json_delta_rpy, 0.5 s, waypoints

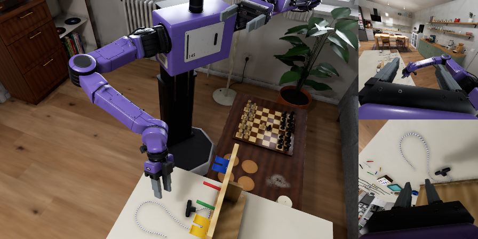R 563 -432 947, 48 -15 -86, -30 89 -33, 36. L 369 -60 1376, 20 -98 -7, -98 -19 -4, 94. Camera 920 -577 1716, -59 34 -73, 49 87 1

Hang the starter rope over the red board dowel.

{"right": {"position": {"x": 22.6, "y": 7.2, "z": -69.5}, "rotation": {"roll": 19.1, "pitch": 2.4, "yaw": -11.8}}, "left": {"position": {"x": -0.2, "y": 0.1, "z": 0.3}}}
